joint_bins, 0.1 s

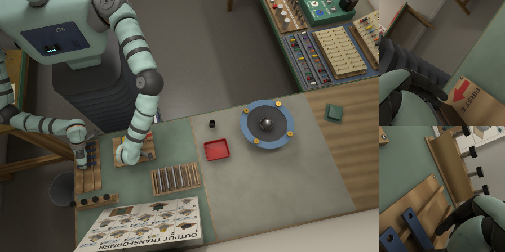R joints 37 25 -69 95 33 -107 102, 423 -109 40, 3 -35 -94, 100 2 3, 12, tips 12 22 104, 13 56 105, 5 37 62. L joints 77 32 -111 67 -82 94 0, 395 172 75, -1 -7 -100, 99 -14 0, 44, tips 13 -11 104, 18 -68 106, 3 -68 105. Torso joints 382. Base. Camera 776 393 1097, -38 1 -93, 20 98 -7

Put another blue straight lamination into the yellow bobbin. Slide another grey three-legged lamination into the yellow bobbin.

128 127 127 125 126 131 128 28 128 130 127 128 126 128 128 128 128 128 128 128 128 128 128 128 139 128 128 128 128 128 128 128 128 128 128 128 128 128
